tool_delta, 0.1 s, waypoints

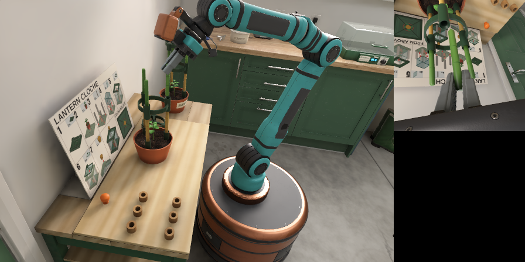R -65 304 744, -58 77 -27, 42 -1 -91, 11. Camera 675, 6 58 81, 100 -10 0

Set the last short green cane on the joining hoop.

R507490499500500500489
